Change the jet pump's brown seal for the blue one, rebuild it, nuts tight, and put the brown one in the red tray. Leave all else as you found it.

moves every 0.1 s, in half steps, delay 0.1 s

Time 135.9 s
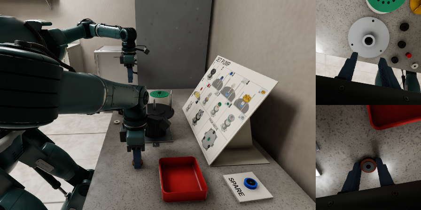C524 R484604368500600500508500400036e459521302 L464572484500600500508500400044e403513527

hold
R500494500
R501464499
R505432497
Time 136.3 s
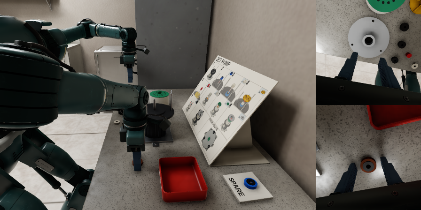C524 R484603368500600500508500400050e459519302 L464572484500600500508500400044e403513527

R519416490500508500500
R537414482499518501500
R561428471500524500500
R579448463500524500500
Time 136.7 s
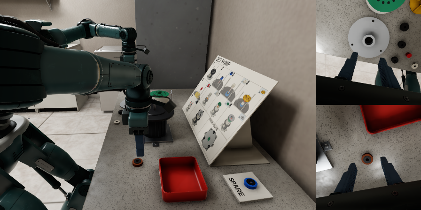C524 R488588365500600500501500400050e457514300 L464572484500600500508500400044e403513527

R588470458500524500500e505488510
R593482457500524500500
R594492455500524500500
R595500454500524500500
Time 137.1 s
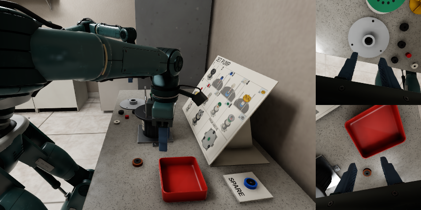C524 R506579357500600500483500401050e458511301 L464572484500600500508500400044e403512527

R595500454500524497500
R594500455500524497500
R584500460499522499500
R572502468499518499500
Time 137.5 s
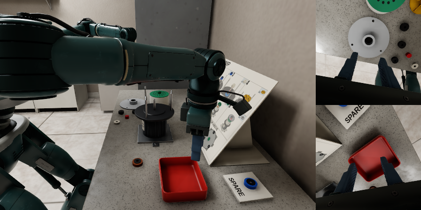C524 R526579347500600500466500406050e462514309 L464572484500600500508500400044e403512527

R541502481
R515500492
hold
hold
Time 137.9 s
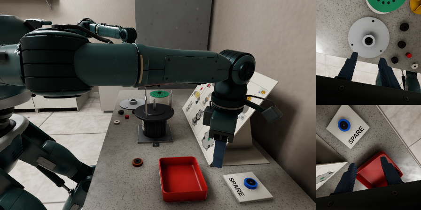C524 R535579342500600500458500409050e465517317 L464572484500600500508500400044e403512527

hold
B509500500
B524500500
R504504501 B540500500
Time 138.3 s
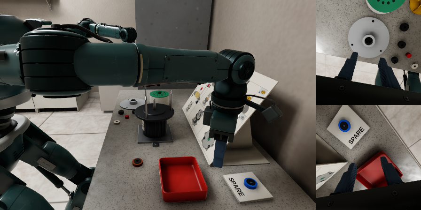C524 R536579342500600500459500409050e466517317 L465571484500600500508500400044e404512528

B547500500
B545500500
B535501500
B518501500
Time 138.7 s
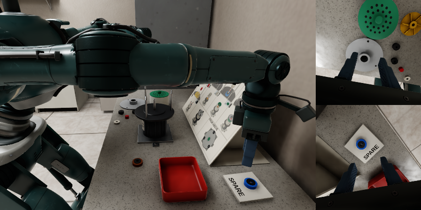C524 R557580344500600500459500409050e488517319 L486572486500600500508500400044e426512529

hold
hold
hold
hold
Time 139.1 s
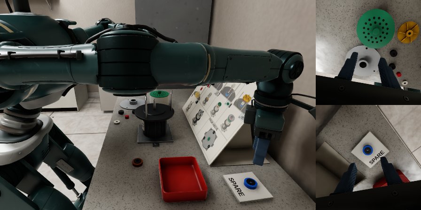C524 R559579344500600500459500409050e489517319 L488572486500600500508500400044e427512529

hold
hold
R503546503
R506590503
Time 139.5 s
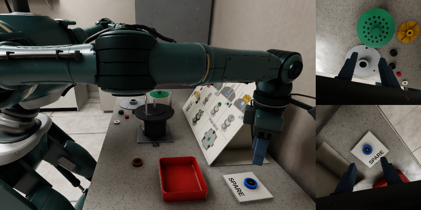C524 R559579344500600500459500409050e488517319 L488572486500600500508500400044e427512529

R504606501
R503588500
R500558500500502500500
R500528500
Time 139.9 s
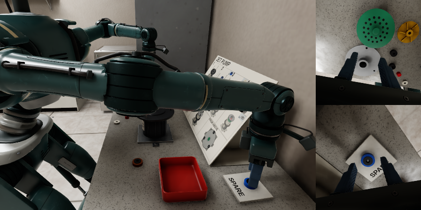C524 R559600345500600500459500409050e490529323 L488572486500600500508500400044e427512529

R500508500
hold
hold
R501500499501500499460
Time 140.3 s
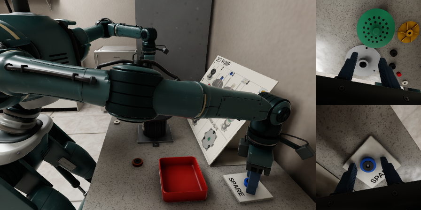C524 R559602345500600500458500409050e490530324 L488572486500600500508500400044e427512529

R501500499501500499460
R500500500500500500460
R500500500499500501463
R500500500
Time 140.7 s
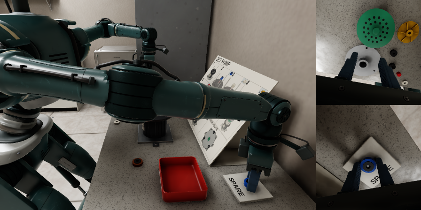C524 R560602345500600500458500409030e490530323 L488572486500600500508500400044e427512529

hold
hold
hold
R500492500
R500478500
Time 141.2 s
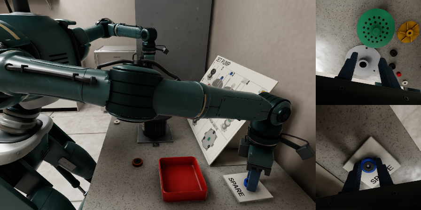C524 R560602345500600500458500409030e490529323 L488572486500600500508500400044e427512529

R500448500
R500422500
R499404499
R497406500
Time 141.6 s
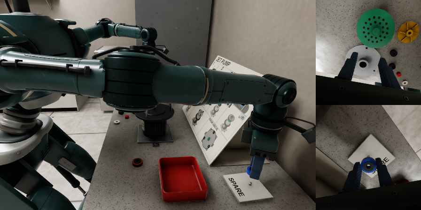C524 R560587345500600500458500409030e489521321 L488572486500600500508500400044e427512529

R499440499
R499480501
hold
hold
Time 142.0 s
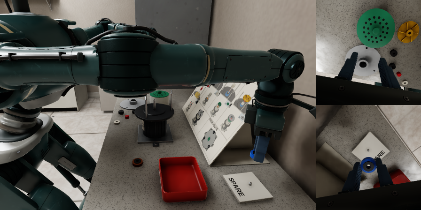C524 R560579344500600500458500409030e489518320 L488572486500600500508500400044e427512529

hold
hold
B495500500
B483500500
B467500500
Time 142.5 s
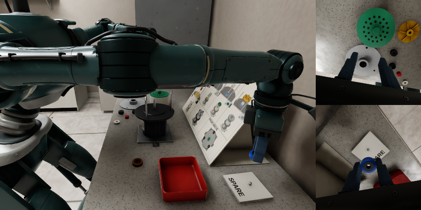C524 R557580344499600500458499409030e486518320 L486572486499600500508500400044e424512529

B455500500
B452499499
B458499499
B473500500
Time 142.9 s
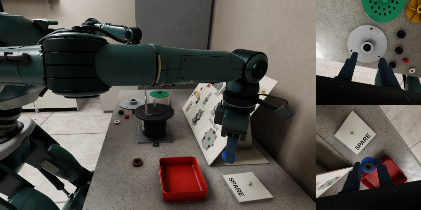C524 R539579343500600500458500409030e472518319 L468572484500600500508500400044e410512528

B490500500
hold
hold
hold
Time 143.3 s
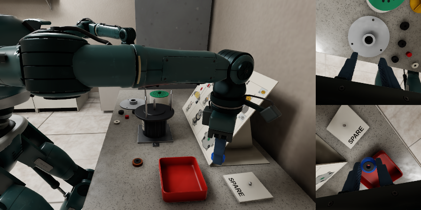C524 R535580342500600500458500409030e465518318 L464572484500600500508500400044e403512527

hold
hold
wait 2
R500492500
R499480501
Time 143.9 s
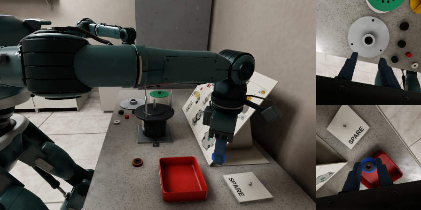C524 R535579342500600500458500409030e465518318 L464572484500600500508500400044e403512527

R497458506
R492436512500496500500
R479424535500490500500
R465428560500484500500
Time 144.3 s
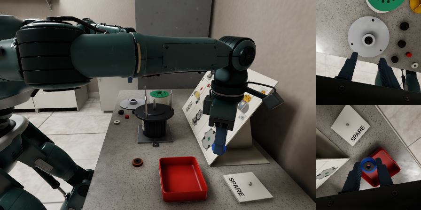C524 R534569344500600500459500409030e464511317 L464572484500600500508500400044e403512527

R453442579500480500500
R448458588501478501500
R446472594501480501500
R444480598500480500500
